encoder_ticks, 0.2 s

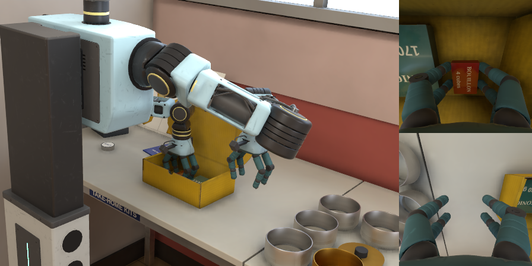R joints 30 70 -48 127 66 -87 -39, 358 -272 914, 0 0 -100, 1 100 0, 58, tips 19 -37 131, 19 37 131, -19 37 131, -19 -37 131. L joints 40 17 -70 88 43 -89 -28, 408 30 799, 0 0 -100, 1 100 0, 43, tips 19 29 131, 19 -30 131, -19 -30 131, -19 30 131. Torso joints 760. Base. Camera -744 -1010 1520, 72 60 -35, 66 -75 6
2387,2849,1500,3494,2804,1053,1605,58,19,-37,131,19,37,131,-19,37,131,-19,-37,131,2502,2246,1246,3053,2535,1041,1733,43,19,29,131,19,-30,131,-19,-30,131,-19,30,131,760,0,0,2048

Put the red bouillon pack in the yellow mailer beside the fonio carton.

2387,2849,1500,3495,2804,1052,1605,58,19,-37,131,19,37,131,-19,38,131,-19,-37,131,2502,2249,1247,3056,2536,1040,1732,28,19,24,130,19,-22,130,-19,-21,129,-19,22,130,760,0,0,2048
